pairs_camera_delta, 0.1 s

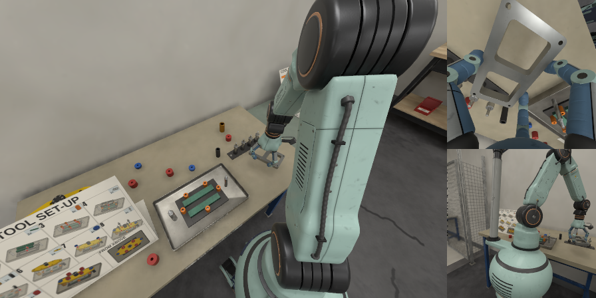R 190 36 737, 0 64 77, -58 63 -52, 83, tips 0 -65 146, 33 25 146, -35 25 146. Base. Camera 694, 0 -64 -77

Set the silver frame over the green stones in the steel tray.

position x=-29 y=-3 z=-36 rotation rx=+0.0 ry=-5.8 rz=-6.9 grip=-15 thumb thumb_x=+0 thumb_y=+31 thumb_z=-2 index index_x=-4 index_y=-23 index_z=-4 middle middle_x=+2 middle_y=-20 middle_z=-3
